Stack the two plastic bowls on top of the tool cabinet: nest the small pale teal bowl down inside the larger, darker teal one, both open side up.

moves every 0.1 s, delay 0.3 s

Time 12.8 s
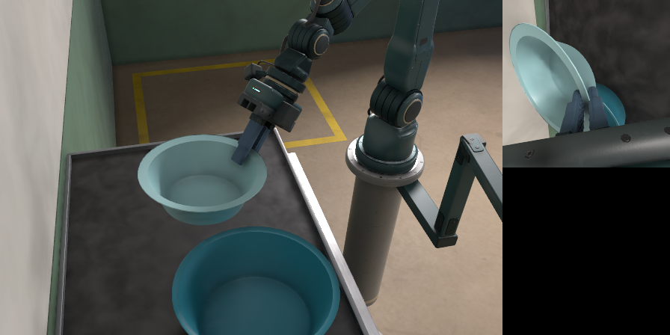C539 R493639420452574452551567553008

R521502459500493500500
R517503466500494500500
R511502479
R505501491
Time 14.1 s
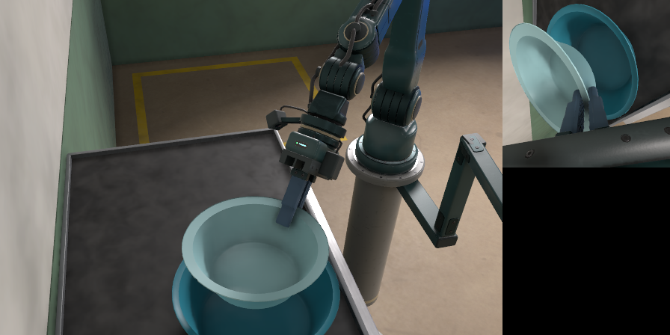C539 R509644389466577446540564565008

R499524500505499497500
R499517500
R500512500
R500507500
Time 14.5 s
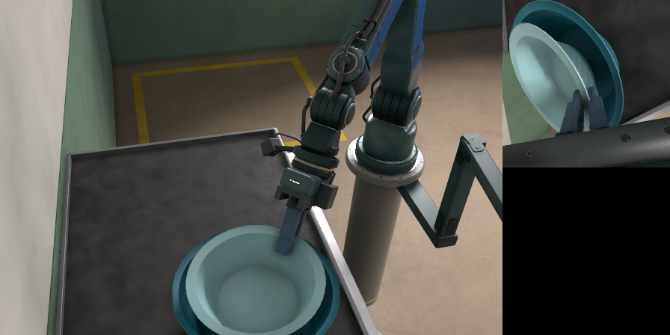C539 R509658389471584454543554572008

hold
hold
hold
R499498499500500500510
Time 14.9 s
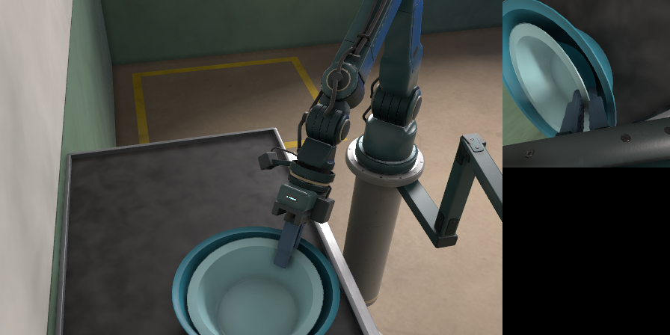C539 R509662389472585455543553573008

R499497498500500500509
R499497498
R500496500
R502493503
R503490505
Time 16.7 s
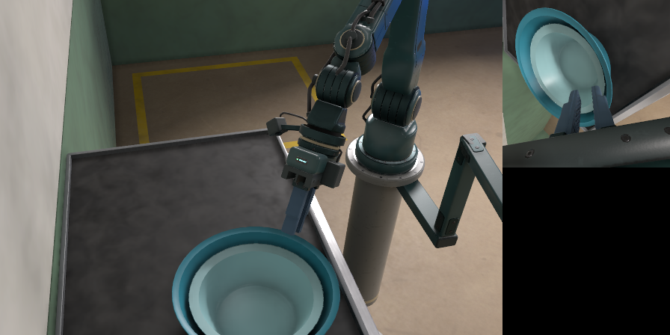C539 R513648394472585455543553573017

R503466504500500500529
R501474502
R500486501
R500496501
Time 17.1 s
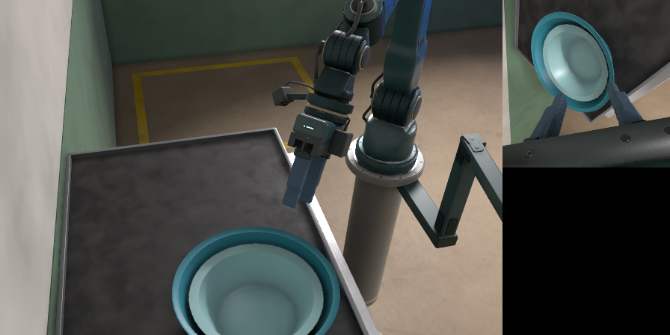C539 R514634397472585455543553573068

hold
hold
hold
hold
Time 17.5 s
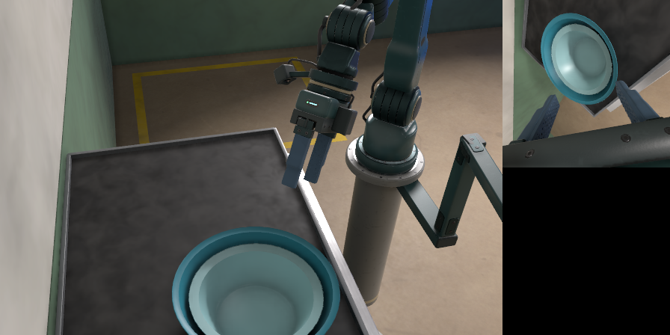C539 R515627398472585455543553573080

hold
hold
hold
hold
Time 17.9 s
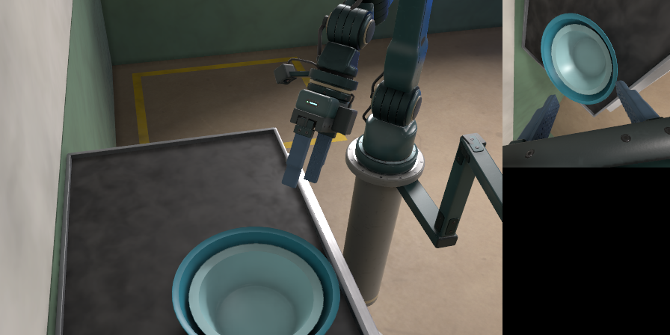C539 R515627398472585455543553573080

hold
hold
hold
hold
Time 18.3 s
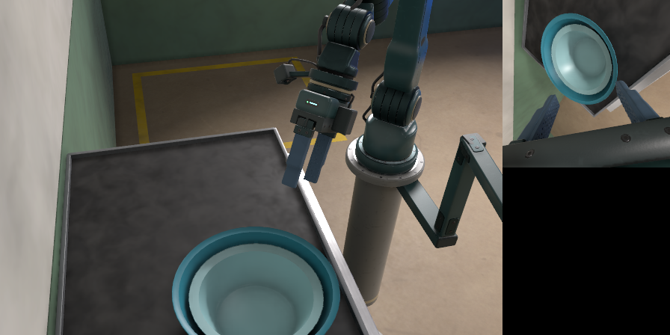C539 R515627398472585455543553573080

done
